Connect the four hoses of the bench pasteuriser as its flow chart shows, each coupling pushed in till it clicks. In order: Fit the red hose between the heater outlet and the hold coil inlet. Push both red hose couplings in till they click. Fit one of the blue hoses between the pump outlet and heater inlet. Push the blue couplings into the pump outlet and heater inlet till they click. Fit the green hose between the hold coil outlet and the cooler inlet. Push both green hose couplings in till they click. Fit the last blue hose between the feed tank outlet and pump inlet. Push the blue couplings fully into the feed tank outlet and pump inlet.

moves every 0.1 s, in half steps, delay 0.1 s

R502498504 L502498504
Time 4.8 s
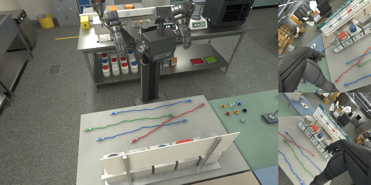C546 R470643472500600500539500408081t513490603i518589604m503590605r489590602l476588586e443634556 L563641485500600500460500592080t513510603i518411604m503410605r489410602l476412586e587620571

R502494504 L502496504
R502486504e499490498 L502488504e499490498
R502474504e500476500 L502476504e499476498
R502462504e498460501 L502460504e500460500
R502448504e500450500 L502448504e499450498
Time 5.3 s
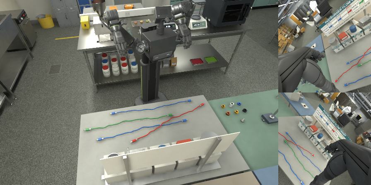C546 R470640472500600500539500408081t513490603i518589604m503590605r489590602l476588586e443631556 L563639484500600501460499592080t513510603i518411604m503410605r489410602l476412586e587617571

R502436504e501444497 L502436504e497446497
R502430504e502442495 L502432504e496446495
R502436504e501442497 L502436504e497446497
R502438504e501444497 L502438504e498446496
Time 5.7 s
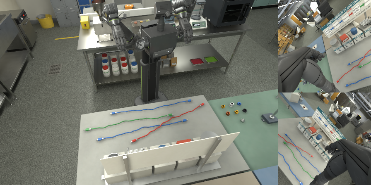C546 R470630472500600500539500408081t513490603i518589604m503590605r489590602l476588586e444621556 L563628485500600500460500592080t513510603i518411604m503410605r489410602l476412586e587608571

R502444504e500446500 L502444504e499446498
R502444504e500446500 L502444504e499446498
R502444504e500446500 L502444504e499446498
R502442504e499446498 L502442504e499446498
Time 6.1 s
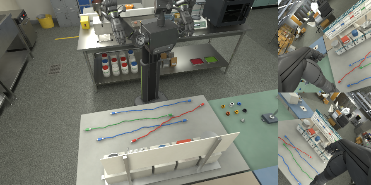C546 R470621472500600500539500408081t513490603i518589604m503590605r489590602l476588586e444612556 L563619484500600501460499592080t513510603i518411604m503410605r489410602l476412586e587598571

R502442504e499446498 L502444504e499446498
R502442504e499446498 L502444504e497446499
R502444504e500446500 L502446504e497446499
R502446504e498446501 L502446504e500446500
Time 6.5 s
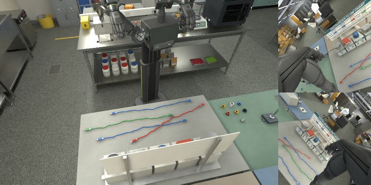C546 R470611472500600500539500408081t513490603i518589604m503590605r489590602l476588586e444603556 L563610484500600501460499592080t513510603i518411604m503410605r489410602l476412586e587589571

R502446504e498446501 L502446504e500444500
R502442504e500444500 L502442505e499444498
R502444504e500446500 L502444505e500444500
R502446504e498446501 L502446505e500446500
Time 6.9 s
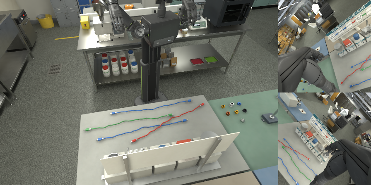C546 R470602472500600500539500408081t513490603i518589604m503590605r489590602l476588586e444593556 L563601484500600501460499592080t513510603i518411604m503410605r489410602l476412586e587580571

R502452505e495450502 L502454504e501444502
R501462506e495458502 L502464504e501452502
Re495474502 L500478504e501468502
R502490504 Le500486500
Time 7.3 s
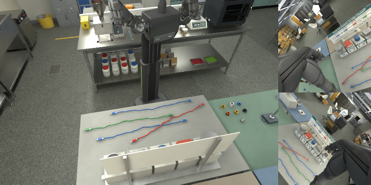C546 R470595472500600500539500408081t513490603i518589604m503590605r489590602l476588586e443586556 L563593484500600501460499592080t513510603i518411604m503410605r489410602l476412586e587572571

hold
hold
R502496504 L503498503
hold
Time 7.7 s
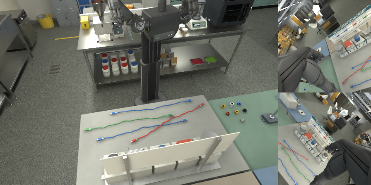C546 R470595472500600500539500408081t513490603i518589604m503590605r489590602l476588586e443585556 L563593484500600501460499592080t513510603i518411604m503410605r489410602l476412586e588571571

hold
B501499499
B506495497
B514489493
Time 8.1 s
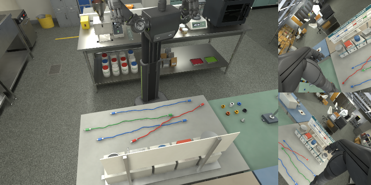C546 R470594472500600500539500408081t513490603i518589604m503590605r489590602l476588586e443585556 L563593484500600500461500592080t513510603i518411604m503410605r489410602l476412586e587571570

B524481488
B532474484
B540468480
B545464477
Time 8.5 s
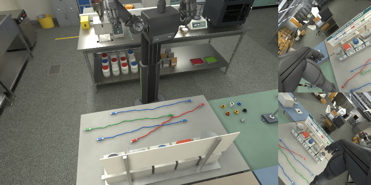C546 R462594463500600500536500407081t513490603i518589604m503590605r489590602l476588586e437585544 L556592472500600500464500593080t513510603i518411604m503410605r489410602l476412586e582571552

B549460475
B552457474
B553457473
B551458474
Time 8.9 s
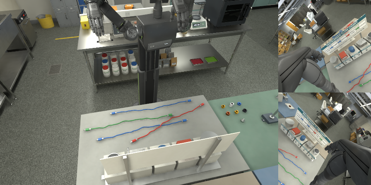C546 R444595441500600500529500404081t513490603i518589604m503590605r489590602l476588586e425585525 L538593443500600501471499596080t513510603i518411604m503410605r489410602l476412586e570571522

B549460475
B545463477
B540468480
B532474484
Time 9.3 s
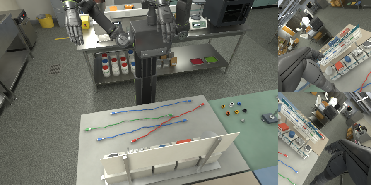C546 R425595423500600501522500402081t513490603i518589604m503590605r489590602l476588586e414585510 L519593417500600501478499598080t513510603i518411604m503410605r489410602l476412586e558571497

B524480488
B515488492
B507495496
hold
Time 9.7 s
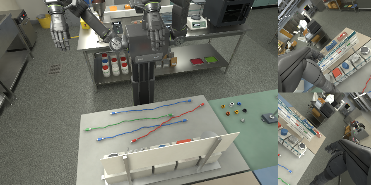C546 R417595415500600501519500402081t513490603i518589604m503590605r489590602l476588586e409585504 L510593407500600501481499598080t513510603i518411604m503410605r489410602l476412586e554571488

hold
hold
hold
hold
